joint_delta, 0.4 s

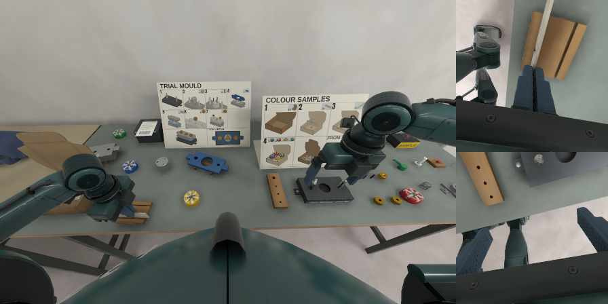R joints 105 72 -105 128 93 -87 56, 347 -282 178, -1 -1 -100, -1 -100 1, 110. L joints 6 64 -20 132 62 -98 135, 304 301 66, 1 0 -100, 100 -3 1, 2. Torso joints 404. Base. Head 0 46. Camera 110 0 533, 70 0 -72, 0 -100 0

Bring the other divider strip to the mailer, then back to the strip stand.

L492500497495490510495501 B500500500
